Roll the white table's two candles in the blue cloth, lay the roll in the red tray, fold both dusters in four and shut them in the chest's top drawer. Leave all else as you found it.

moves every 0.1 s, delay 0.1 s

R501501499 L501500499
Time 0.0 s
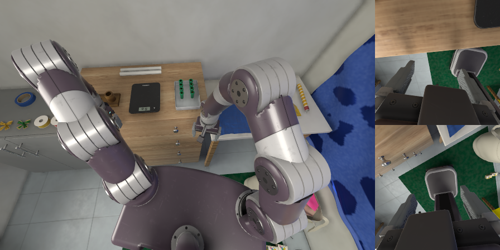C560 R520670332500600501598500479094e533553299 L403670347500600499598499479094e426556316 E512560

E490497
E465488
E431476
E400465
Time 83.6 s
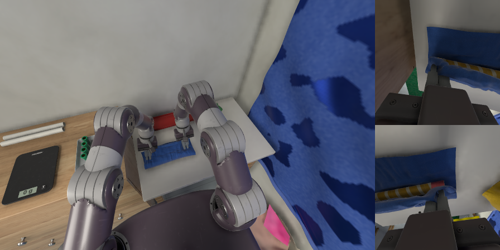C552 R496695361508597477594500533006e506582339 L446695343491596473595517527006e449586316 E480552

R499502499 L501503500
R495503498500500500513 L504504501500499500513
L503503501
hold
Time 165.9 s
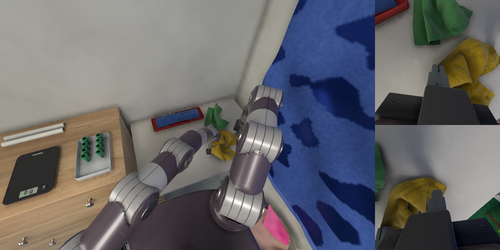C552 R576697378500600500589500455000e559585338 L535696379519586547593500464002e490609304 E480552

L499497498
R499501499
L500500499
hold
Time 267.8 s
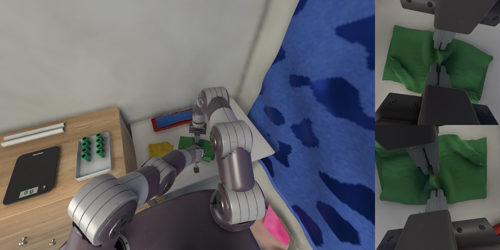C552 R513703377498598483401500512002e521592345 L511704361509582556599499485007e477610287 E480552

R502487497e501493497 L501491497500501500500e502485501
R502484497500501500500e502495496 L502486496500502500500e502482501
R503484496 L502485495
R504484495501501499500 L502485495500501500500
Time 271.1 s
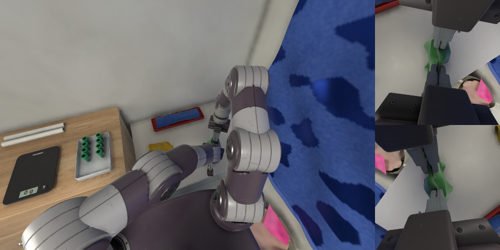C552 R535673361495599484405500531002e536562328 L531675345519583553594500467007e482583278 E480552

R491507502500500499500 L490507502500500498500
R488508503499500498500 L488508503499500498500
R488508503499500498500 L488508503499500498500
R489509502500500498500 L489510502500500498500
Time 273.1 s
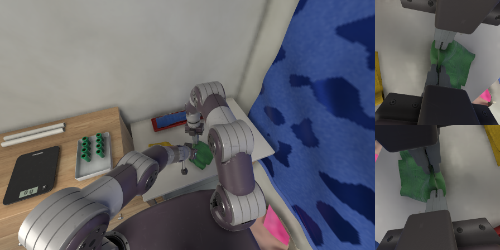C552 R510694369512597478407518531002e514584340 L506696353533581548593481467007e467597285 E480552

R488509503500500498500 L488509502500500497500
R488509503500500498500 L488509502499500497500
R489509502500500498500 L489509502499500498500
R490509502500500498500 L490510502499500498500
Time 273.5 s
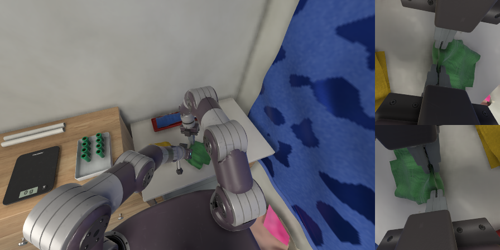C552 R505698370515596477407522530002e509591342 L500700355537580547592477468007e463600288 E480552

R491509502500500498500 L490509502500500498500
R494506501
L498502499
hold
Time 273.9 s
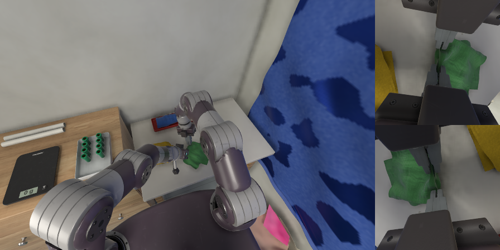C552 R502701371517596476408524530002e507594342 L498703356538580547591475468007e462602289 E480552

hold
hold
hold
R500501500 L500501500
hold
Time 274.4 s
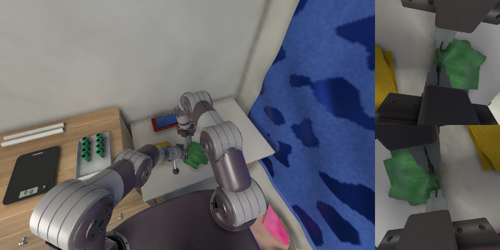C552 R502701371517596476408524530002e507594342 L498703356538580547591475468007e462602289 E480552

hold
hold
R498501500500500500510 L498500499500500500503
R496502500500500500518 L496500500500500500513
R495502500 L496499501
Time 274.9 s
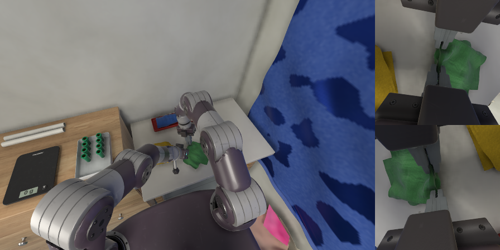C552 R501701372517596476408524530020e507595342 L497703356538580547591475468019e461602290 E480552

R495502501500500500510 L496499500500500500510
R495502501 L496499500
R495502501 L495499501
R493500501 L490498502
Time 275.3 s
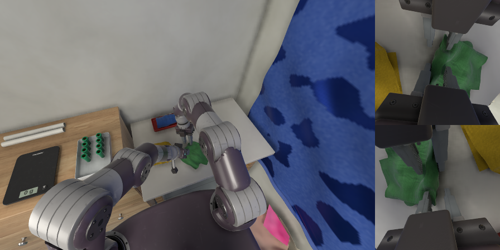C552 R500702373517596476408524530030e506596342 L496703357538580547591475468030e461601290 E480552

R492499501 L486497503
R491498501 L484496504
R492497502 L484494504
R494491501503501504500e498499500 L490487502e493487499
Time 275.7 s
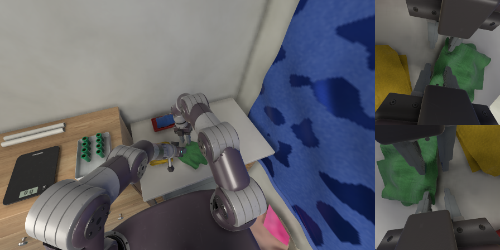C552 R497701373517596476408524530030e505597342 L491701359538580547591475468030e458599292 E480552

R496485500505502509500 L496479500
R497480500507502513500 L498477497
R498479500507502513500 L498477497500501502500
R501480501507504509500 L497483492499503507500
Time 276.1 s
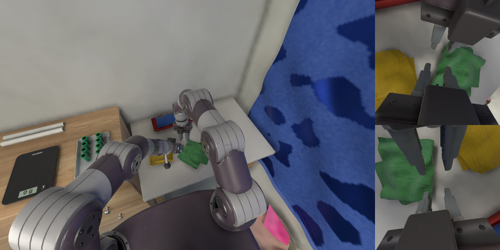C552 R494695374506598482406511533030e508589339 L488692359538580547591475468030e456592291 E480552

R505481502507507504500 L497486486498504512500
R513483501507508500500 L499489478498505515500
R520485501506509498500 L501491472498505515500
R524487501506508497500 L502495468498505513500
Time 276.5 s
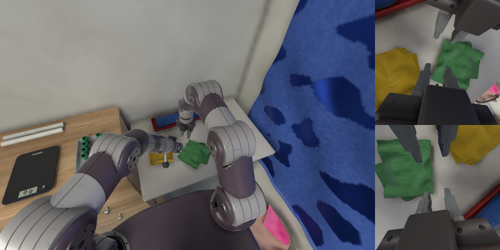C552 R498686375497600494410500543030e514576334 L487685352526586543592491462030e460578288 E480552

R523490501505507497500 L502499470498504511500
R514494500503504498500 L501501480499502507500
hold
R500500499500500499500
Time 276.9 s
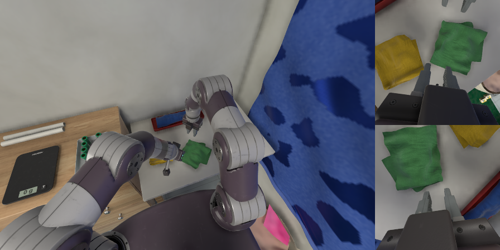C552 R506682376500600500414500550030e517572333 L487684343516590541591502458030e463574284 E480552

hold
hold
hold
hold
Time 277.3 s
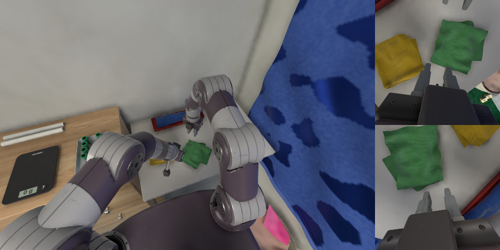C552 R506682376500600500414500550030e517572332 L487684343516590540591502458030e463574284 E480552

hold
hold
hold
L494500496497496500500
R500501497500501500500 L489499493494491500500
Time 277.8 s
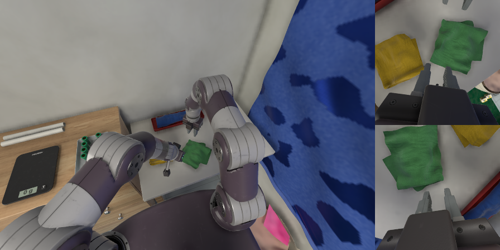C552 R506682376500600500414500550030e517572332 L486684342516591539592501460030e463573285 E480552

R502501490500506500500 L487499492492488500500
R504501484500510500500 L488500493492489499500
R503501488500508500500 L492500495495493499500
hold
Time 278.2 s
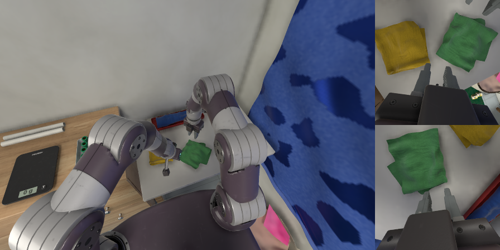C552 R507682372500600500419500559030e517570330 L482683340511594532597497474030e464567292 E480552

L499501498
hold
hold
hold
Le499501497
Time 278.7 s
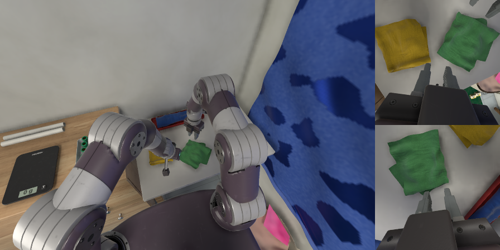C552 R507682372500600500419500559030e518570330 L482683340511594532597497474030e464567292 E480552

Le500499500
L499501499e500499500
R501501494501503500500 L496501498498497500500
R503503485501510500500 L490500495494491500500
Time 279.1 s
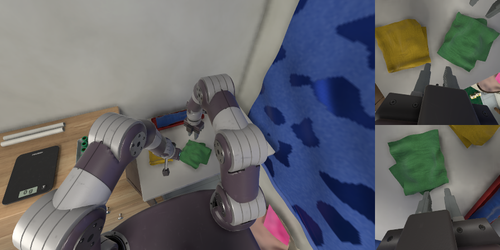C552 R507682371500600500420500560030e518570331 L481683340511594531597497475030e464567292 E480552

R505504478500515500500 L486499492492486500500
R505505476500517500500 L485500491491484499500
R504506475500517499500 L485500493492484499500e497492510
R503508474500518499500 L485499494492483499500
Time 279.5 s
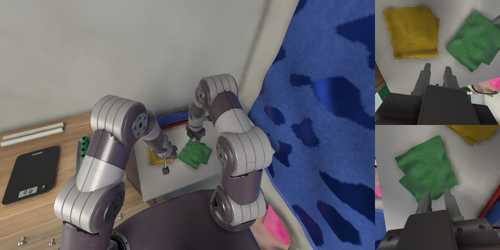C552 R509684361500600501437500578030e518568326 L475683337506597522600495496030e464562300 E480552

R503509473500518500500 L484498493492481499500
R501510474500516500500 L485498492491479498500
R500512475500515500500 L487499495493482499500
R499513476499514500500 L488499498494485500500
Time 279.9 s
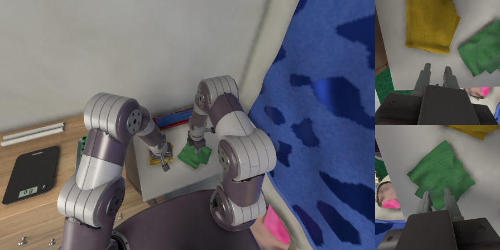C552 R510689351500600501458500591030e517568324 L469682335502599512597495523030e461561301 E480552

R498514478500513500500 L489499498495486500500
R497514479500512500500 L490500498495487500500
R497514480500511500500 L492500498497491500500
R497515482500511500500 L496500498499496500500
